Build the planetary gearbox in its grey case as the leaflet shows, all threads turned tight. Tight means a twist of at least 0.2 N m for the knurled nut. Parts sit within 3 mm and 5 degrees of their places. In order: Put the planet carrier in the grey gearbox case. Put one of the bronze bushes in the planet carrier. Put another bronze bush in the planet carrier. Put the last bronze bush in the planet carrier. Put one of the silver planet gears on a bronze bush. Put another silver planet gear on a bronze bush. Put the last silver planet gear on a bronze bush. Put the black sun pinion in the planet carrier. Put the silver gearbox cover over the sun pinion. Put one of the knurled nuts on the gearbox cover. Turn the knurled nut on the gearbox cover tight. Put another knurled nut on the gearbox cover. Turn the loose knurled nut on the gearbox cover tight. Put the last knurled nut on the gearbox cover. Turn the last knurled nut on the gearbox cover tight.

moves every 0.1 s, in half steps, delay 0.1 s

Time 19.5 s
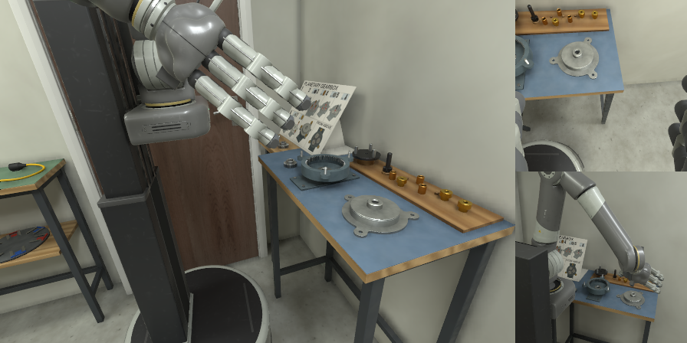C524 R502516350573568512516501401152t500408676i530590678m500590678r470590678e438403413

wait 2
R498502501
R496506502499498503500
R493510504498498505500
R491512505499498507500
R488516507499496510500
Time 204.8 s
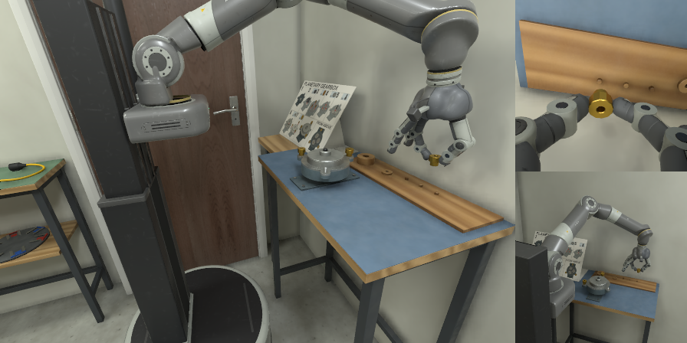C524 R603560396517598508453501588021t500476675i530600674m500521678r470597675e519450445

R418494524500448500500
R405498527500450500500i500497501
R403500530501450502500
R403500530501450502500
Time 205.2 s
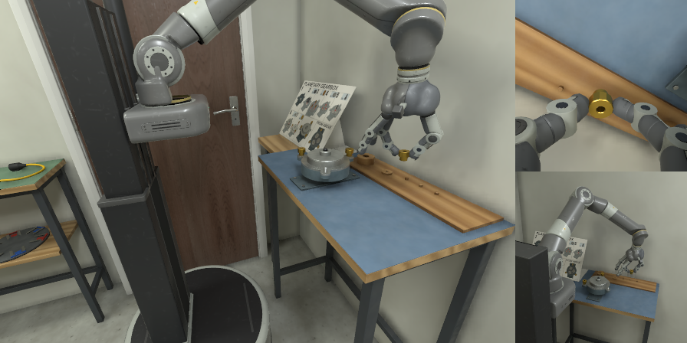C524 R584558402513598514423501563021t500476675i530596676m500521677r470594676e510438448

R402500529499450503500e461460517
R402498529499450503500e461462517
R403500530501450502500e461462512
R405500527501452502500e459464509
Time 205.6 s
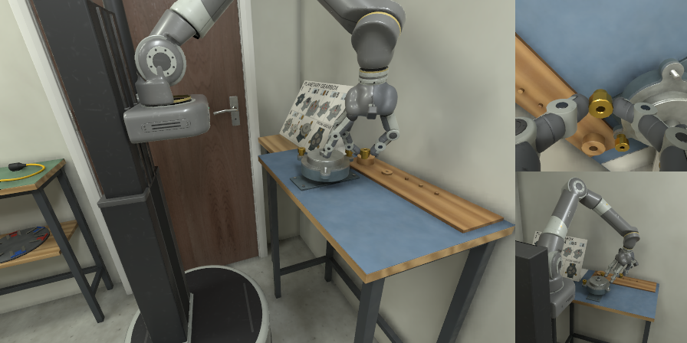C524 R562558409507598518404501529021t500476675i530595676m500521677r470594676e501429451

R418500522499456503500e464470506
R435502519499464503500
R458512514499478503500
R477522508501490502500
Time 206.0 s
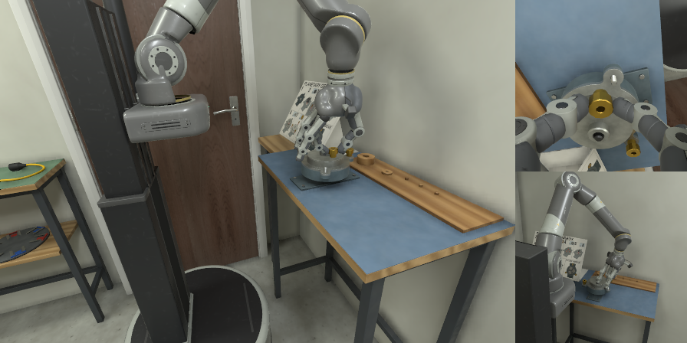C524 R545559414501598519400501499021t500476675i530595676m500521678r470594676e495423452

R492516502
R499504498
hold
hold
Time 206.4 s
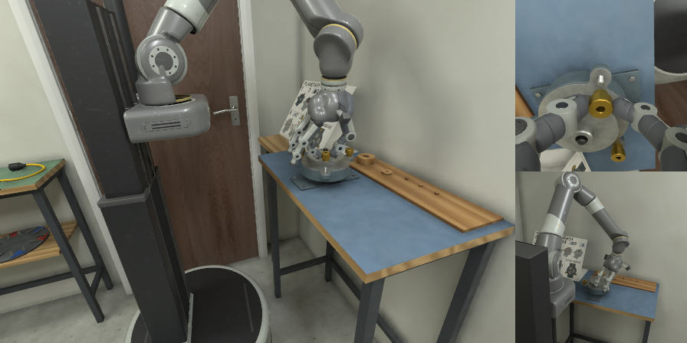C524 R543562414500598519400500496021t500476675i530595676m500521678r470594676e496424452

hold
R500504500499500503500
R502506499
R502508499499500503500
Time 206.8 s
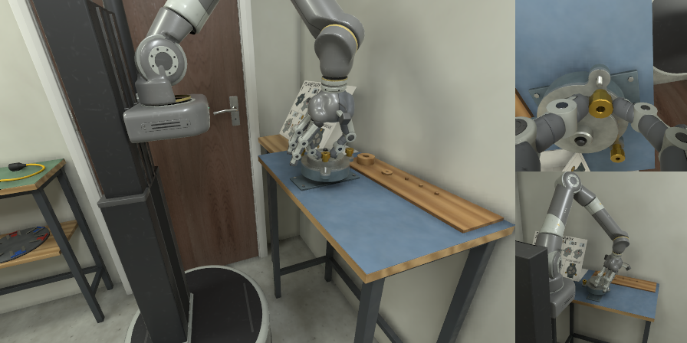C524 R544562414498598519400499496021t500476675i530595676m500521677r470594676e497425452

R501508497
R501506497499500503500
R502506499
R502508499
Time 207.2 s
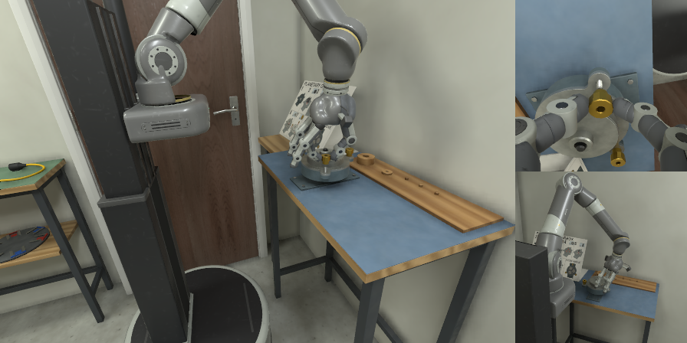C524 R544564414497598518400497496021t500476675i530595676m500521677r470594676e498427453

R502510499
R500510500
R500510500
R500510500
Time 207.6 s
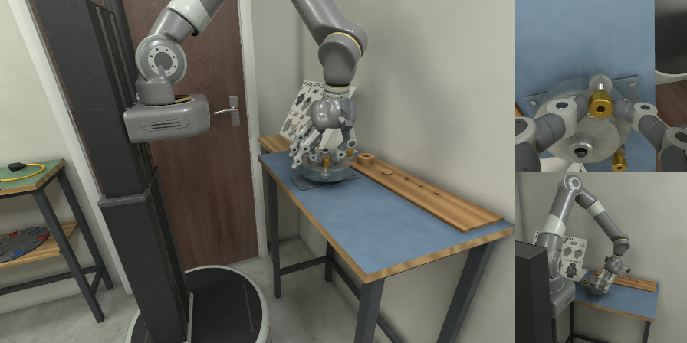C524 R544567414497598518400497496021t500476675i530595676m500521677r470594676e500428453

R500508500
R500508500
R498508501500504500500
R500506500500516500500
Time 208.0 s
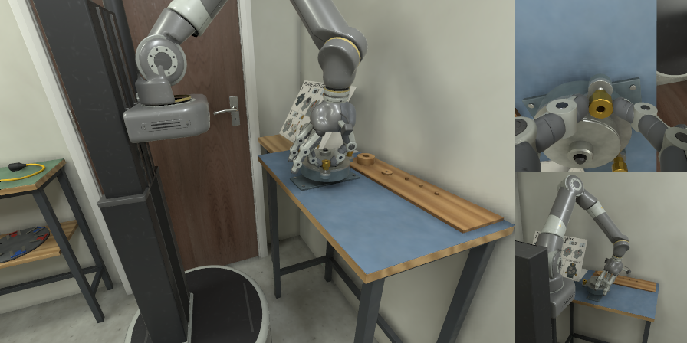C524 R544569414497598519400497497021t500476675i530595676m500521677r470594676e501429453

R499504498500526500500
R497502499500532500500
R499502498500532500500
R499500498500520500500
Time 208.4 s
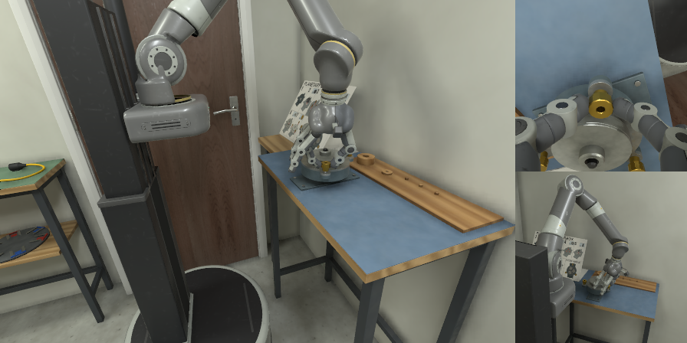C524 R544569414501598519402497520021t500476675i530595676m500521678r470594676e501429453

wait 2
Rt500505499m500490497
Rt500502500m500497499
Rt500499500m500501500
Rt500498500m500502500
R500502500t500498500m500502500
hold
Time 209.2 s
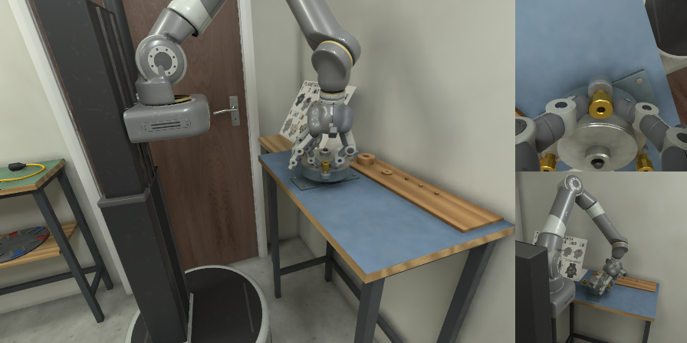C524 R544569414502598519403497523025t500474676i530595676m500523678r470594676e501429453

R498500496i500504498m500501500r500504498
R493500479498500496500t500499500i500514492m500501500r500514493
R491500462499500494500i500519489m500501500r500517491
R507498467t500499500i500520488m500501500r500520488
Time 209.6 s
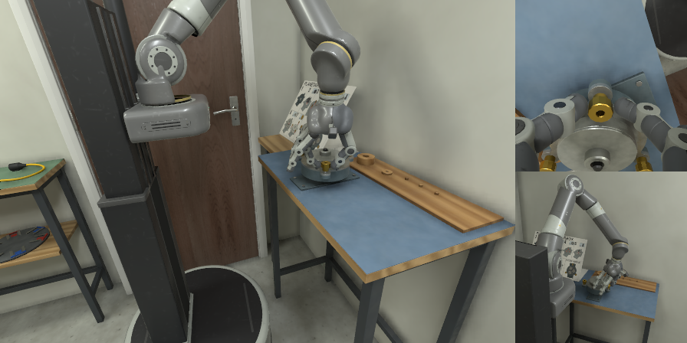C524 R543570411503598518403499522028t500473676i530603672m500524678r470603672e501428450

R526500481i500515489
R524502510i500510492r500511492
R514500534r500507494
R520498549r500505496
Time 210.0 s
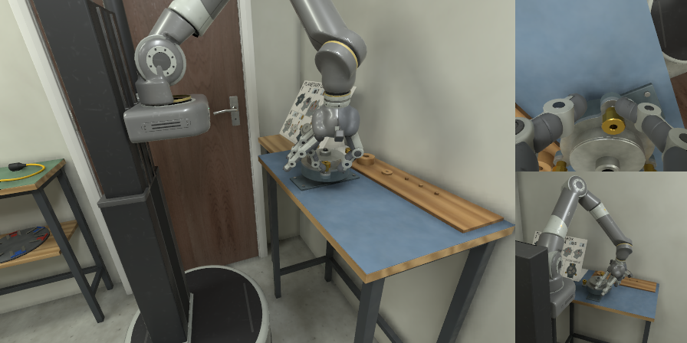C524 R547570409504598518403500522030t500473676i530622659m500526678r470620661e502430451

R529500562
R489502551m500489498r500501499
R437502527m500486497
R438498491i500501499m500495499r500501499
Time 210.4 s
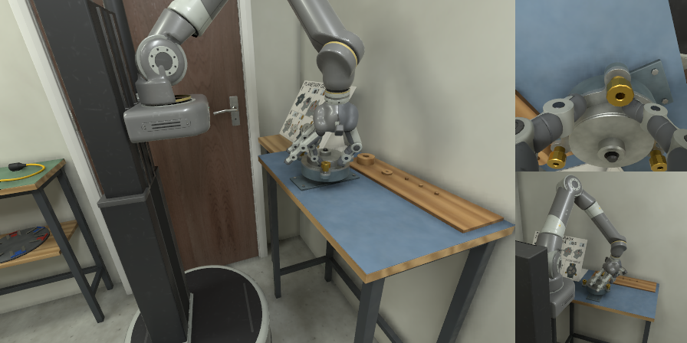C524 R545570419504598518403500522031t500473676i530624658m500527678r470623658e497427455

R472498465m500499500r500504497
R473502446m500502501e510504481
R465502440t500510498r500501499
R506500453t500514497
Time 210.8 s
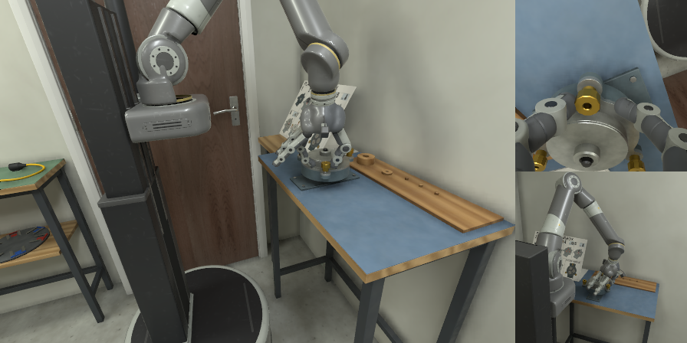C524 R539570412505598518402501522039t500462678i530624657m500525678r470625657e498426451

R564500476t500513497
R563504507t500503499
R529502532t500499500
R520496549t500497501
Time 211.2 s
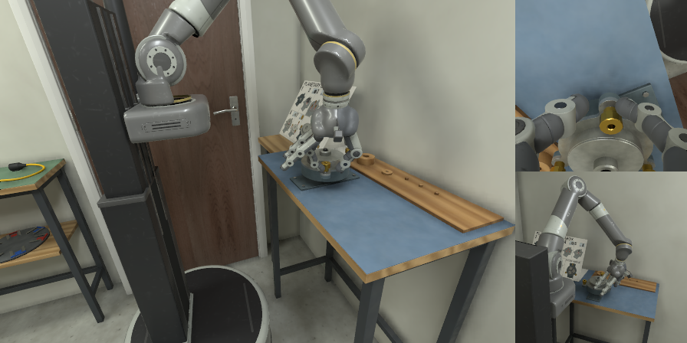C524 R547570409503598518403499522028t500475675i530625657m500527679r470624657e502430451

R528498560m500496499
R490502549m500489497
R436502526m500486497
R436498492m500495499
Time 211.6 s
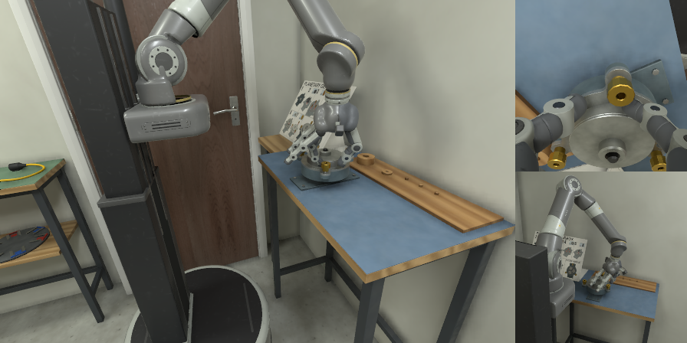C524 R546570419504598518403499522030t500473676i530625657m500527678r470624657e497427455

R470498466m500500501
R475502445m500502500
R466500437t500510497
R505500451t500514497m500501500
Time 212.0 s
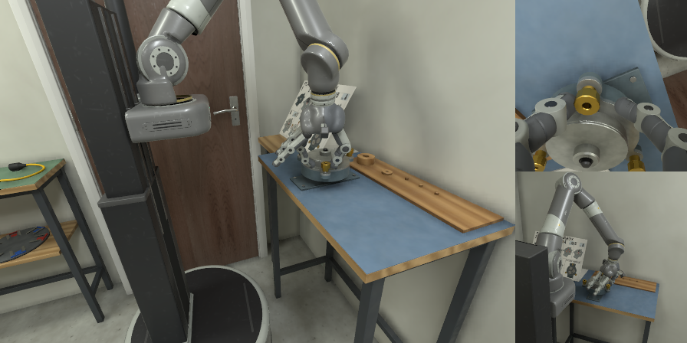C524 R539570412505598518402501522039t500463678i530625657m500525678r470624657e498426450

R564500476t500512497
R564504508t500503499r500500499
R529502532t500499500
R520496549t500497501r500501499
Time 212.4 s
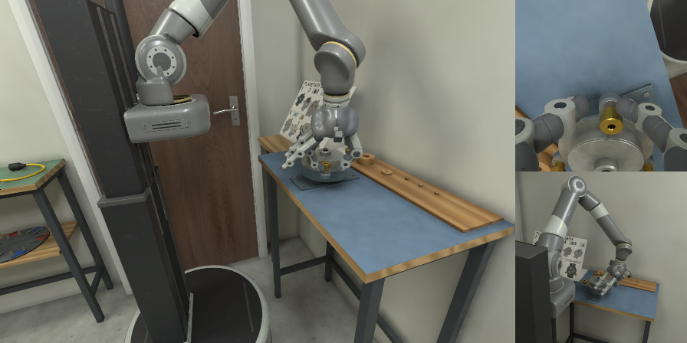C524 R547570409503598518403499522029t500475675i530625657m500527678r470623658e502430450

R528498560m500496499
R488502550m500488498
R436502526m500486497e465472515
R436498492m500495499
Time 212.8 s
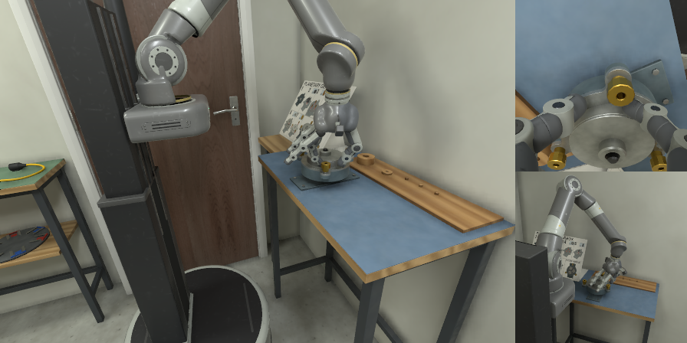C524 R546570419504598518403499522031t500473676i530625657m500527678r470625657e498427455

R470498466m500501500
R475502445t500505499
R466502437t500510498
R505500451t500514497
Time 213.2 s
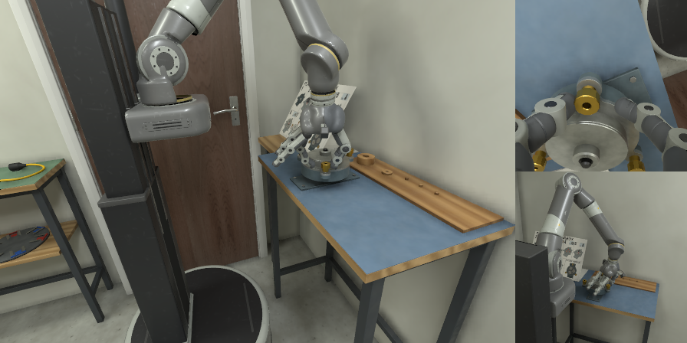C524 R539570412505598518402501522039t500462678i530625657m500525678r470625657e499426450

R565500478t500513497
R564504508t500503499
R529502532t500499500
R519496547t500497501
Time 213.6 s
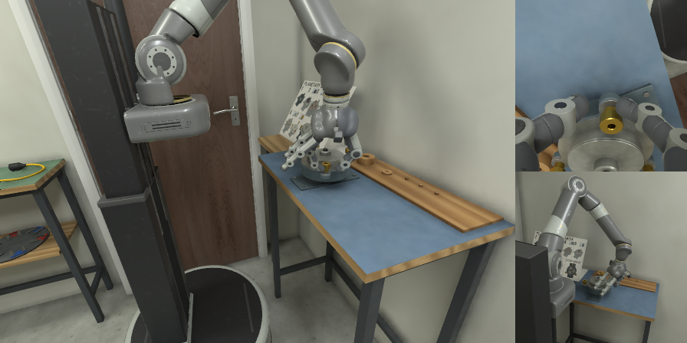C524 R547571409503598518403499522029t500475675i530625657m500527678r470625657e503430451

R527498558m500496500
R490502549m500489498
R437502527m500486497
R437498493m500494499
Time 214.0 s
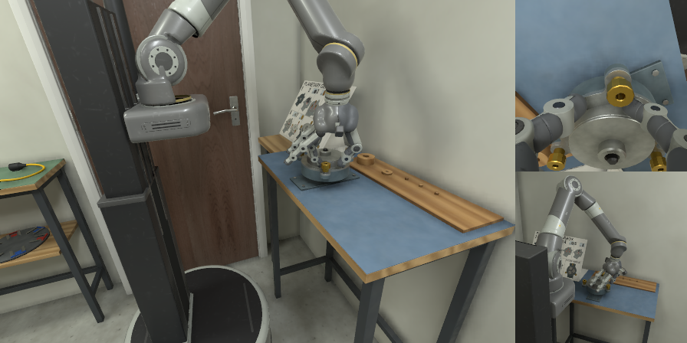C524 R546571419504598518403499522031t500473676i530625657m500527678r470625657e498427455

R470498466m500499500
R475502445m500502501
R466500437t500510497m500502500
R504500450t500514497
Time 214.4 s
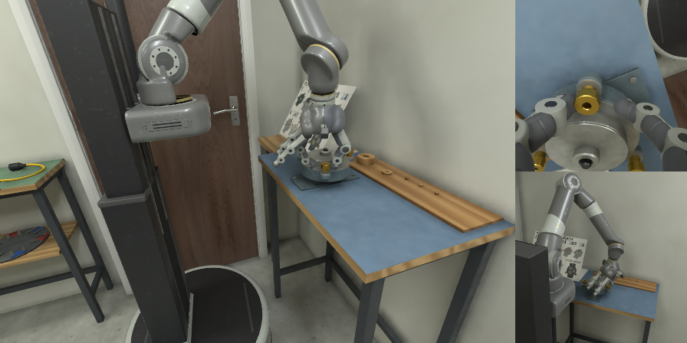C524 R539570412505598518402501522039t500462678i530625657m500524678r470625657e498426450

R564500476t500513497e537534496
R564504508t500503499e523526513
R529502532t500499500e500506521
R519496547t500497501e491500525
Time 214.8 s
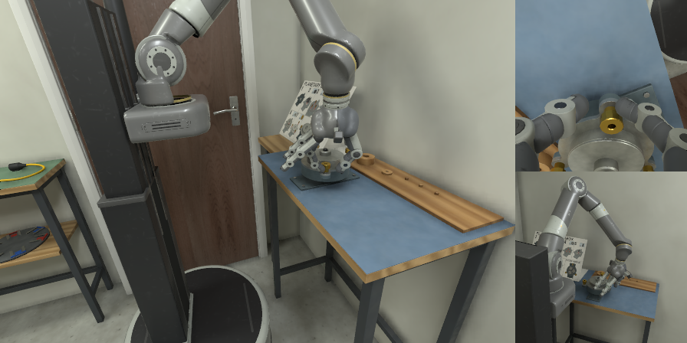C524 R547571409503598518403499522028t500475675i530625657m500527678r470625657e503431451

R528498560e490500528
R490502549m500489498e476486522
R438502525m500486497e464470508
R436498492m500495499e478476494
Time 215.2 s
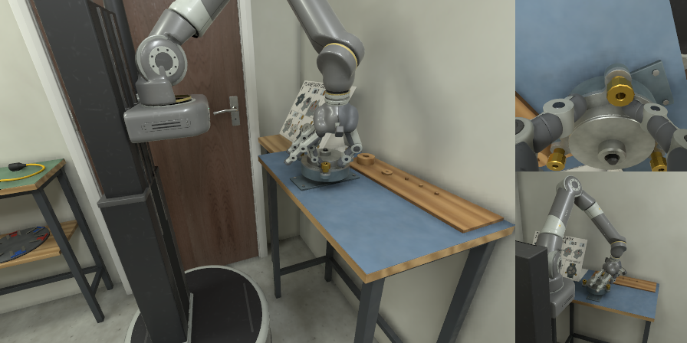C524 R546571419504598518403499522031t500473676i530625657m500527678r470625657e498428456

R470498466m500500501
R473502446m500502501
R463500440t500510498
R490500465t500514497
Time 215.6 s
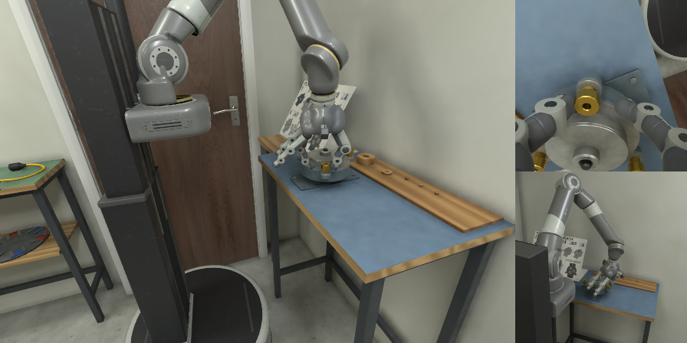C524 R539570412505598518402501522039t500462678i530625657m500525678r470625657e499426451

R538500498t500513497
R546502523t500503499
R523502533t500499500
R503498521
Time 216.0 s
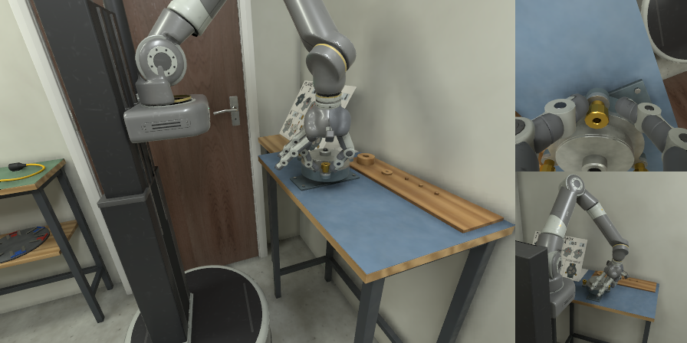C524 R543571412504598518403499522027t500475675i530625657m500525678r470625657e500429452

R499498507t500498501
hold
hold
R495498478
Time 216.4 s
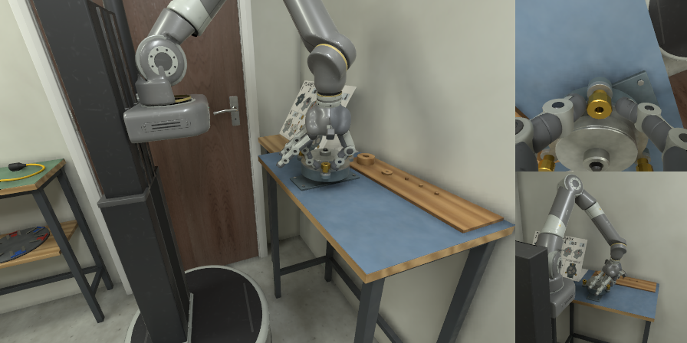C524 R544571414504598518403500523030t500472676i530625657m500525678r470625657e500428453

R493498458502500499500
R511498462
R527500478
R522500511
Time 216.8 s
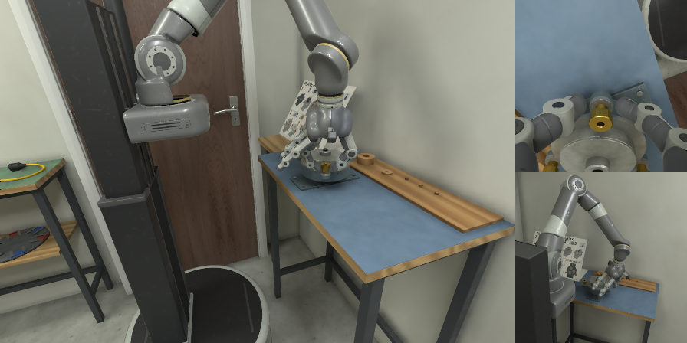C524 R545570407505598519403500523030t500472676i530625657m500525678r470625657e503430449

R513500536
R520500549
R530500559
R488502550m500489498
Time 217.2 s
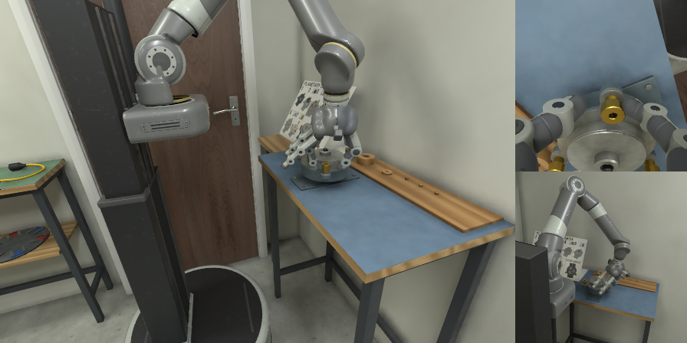C524 R548570414504598519402500522041t500472676i530625657m500537680r470625657e501430453

R436502526m500486497
R439498492m500495499
R473498467m500500499
R475502445m500502500
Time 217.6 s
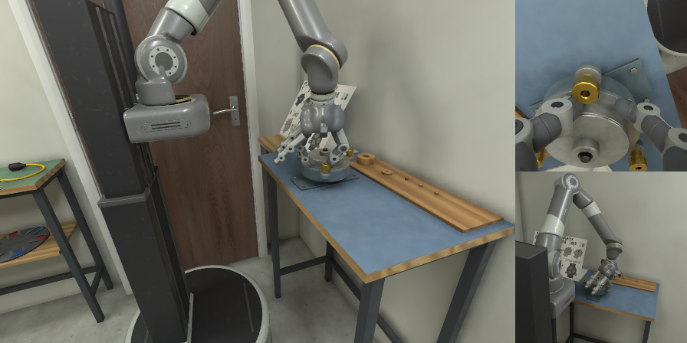C524 R540570419505598519402501522034t500466678i530625657m500524678r470625657e497426453

R464500438t500509497e511504478
R505500451t500514497
R564502476t500513497
R564504508t500503499
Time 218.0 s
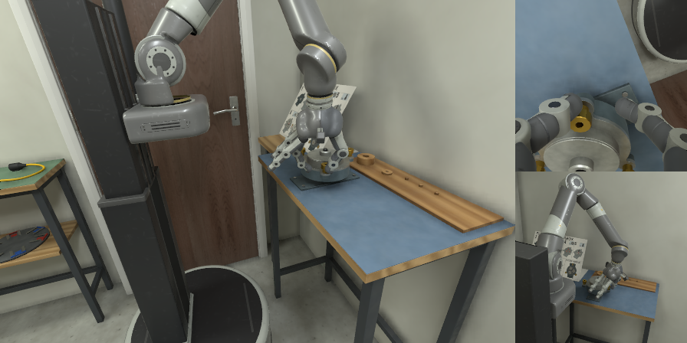C524 R541570408505598519403501522029t500472676i530625657m500525678r470625657e502430449

R529502532t500499500
R520496549t500497501
R528498560
R490502549m500489498
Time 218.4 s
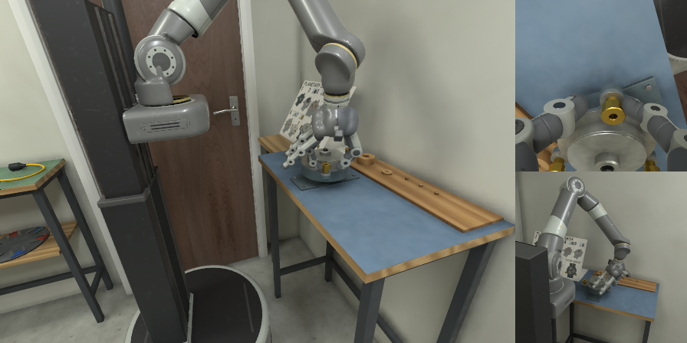C524 R548570415504598519402500522040t500473676i530625657m500536680r470625657e502431454

R436502526m500487498
R436498492m500495499
R470498466m500499500
R475502445m500501500
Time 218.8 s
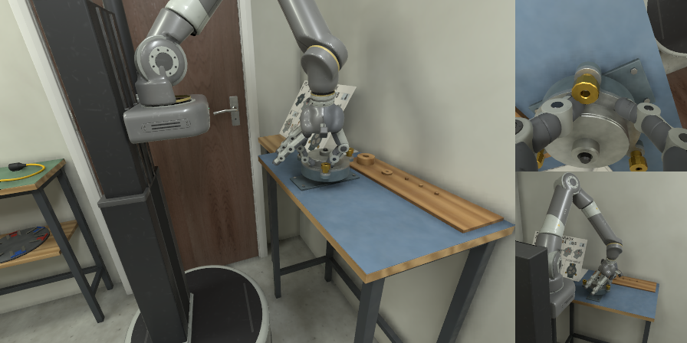C524 R540570419505598519402501522035t500466678i530625657m500524678r470625657e497426453

R466500437t500510498
R505500451t500514497
R564500476t500514496m500501500
R564502508t500503499
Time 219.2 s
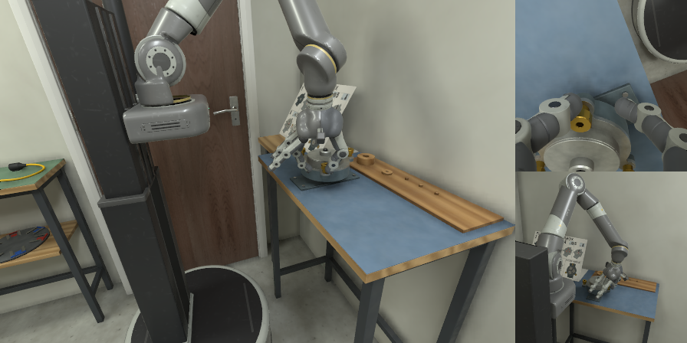C524 R541570408505598519403501522029t500472676i530625657m500525678r470625657e502429448

R529502532t500499500
R519498547t500497501
R527500563m500498500
R491502559m500491499
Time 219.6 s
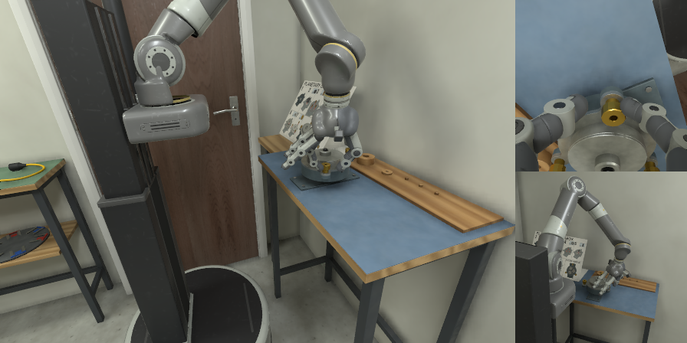C524 R548570413504598519402500522040t500473675i530625657m500536680r470625657e502430453

R439500531m500486498e464472517
R438498491m500495499
R469498464m500499500
R475502445m500501500
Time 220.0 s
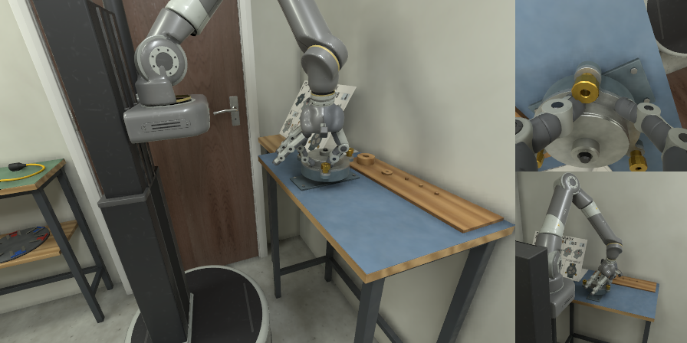C524 R540570419505598519402501521033t500468677i530625657m500524678r470625657e497427454

R465502428t500506498
R489500447t500513497m500501500
R531500490t500516497
R544502526498488501500t500505499
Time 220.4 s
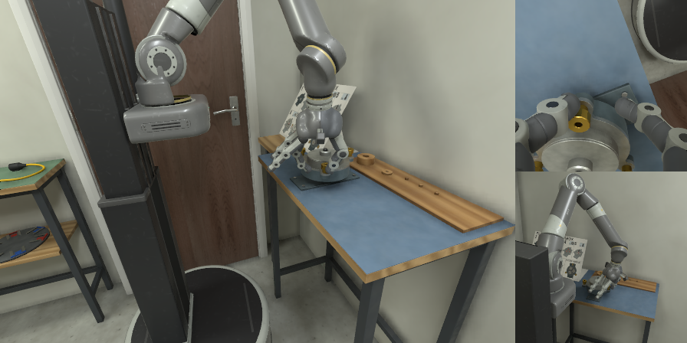C524 R539570409505598519403501522031t500471676i530625657m500525678r470625657e501428450

R524504535498472501500t500500501
R507500521500466500500t500498501
R501500506500468500500
R503500501500468500500t500499500
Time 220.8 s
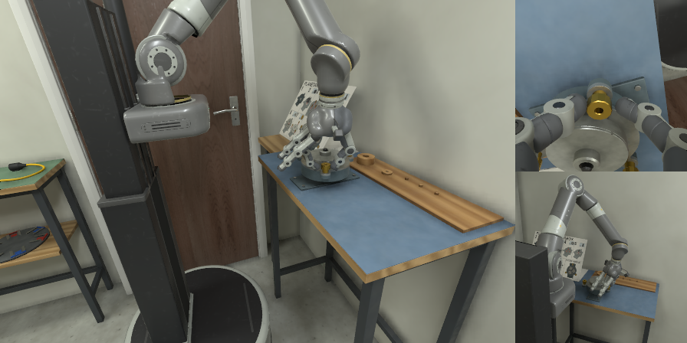C524 R543571414500598519400500502029t500472676i530625657m500525678r470625657e501430452

R502500499502466499500
R499500498500466500500
R500500500500468500500
R501500502500468500500
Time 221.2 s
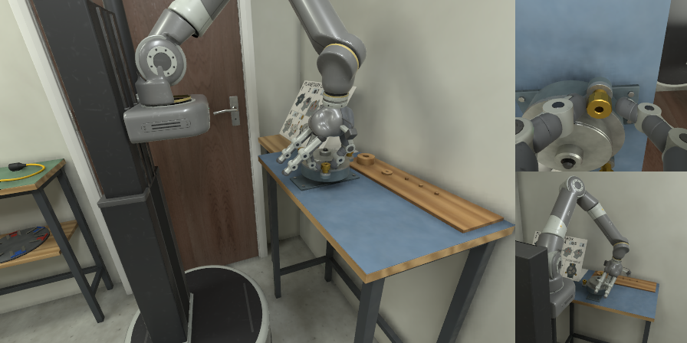C524 R544571414495598519403500476030t500472676i530625657m500525678r470625657e503431452

R500500500500470500500
R500500500500482500500
hold
hold
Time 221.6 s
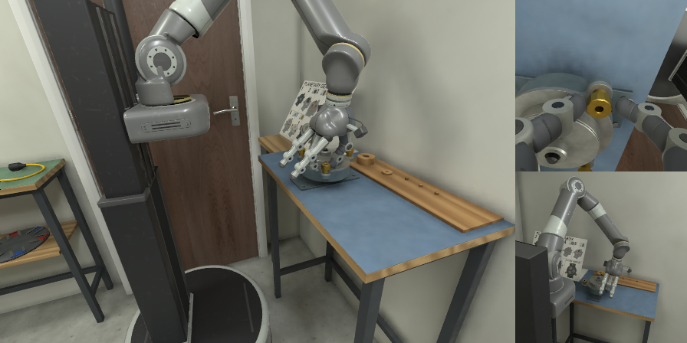C524 R544571414492598518409500459030t500472676i530625657m500525678r470625657e503431452

R500500500500500500500t500506500m500495500
hold
Rt500506500m500495500
Rt500500499m500495500
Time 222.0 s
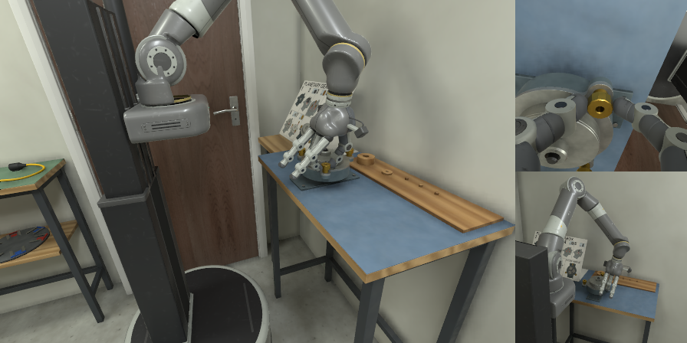C524 R544571414492598518409500459023t500475677i530625657m500521679r470625657e503431452

Rt500507498i500499501m500491497r500499501
Rt500519493i500494505m500475489r500494505
Rt500529487i500493506m500462479r500493506
Rt500531485i500492506m500459476r500492506
R500498500500512500500t500531485i500492506m500458476r500492506
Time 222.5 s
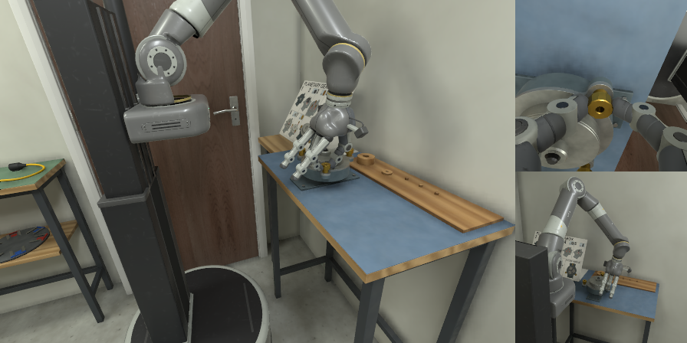C524 R544571414492598518409500459019t500477676i530618662m500519677r470618662e503431452

R500498500500534500500i500492506r500492506
R497498499499548498500t500530486i500492505r500492505
R497498499499554498500i500492505r500492505
R497498499500556500500i500492505r500492505
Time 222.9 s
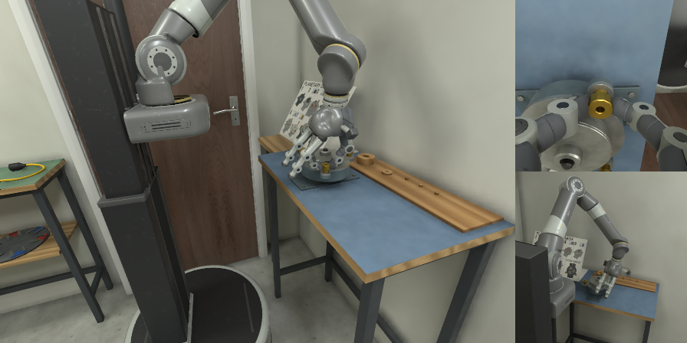C524 R544571415498598519400500491019t500477676i530608669m500519677r470608669e502430452

R497498499500556500500i500492505r500492505
R498498501500554500500i500492504r500492504
R498498501500556500500i500493503r500493504e490494510
R497498495500544500500i500495502r500494503
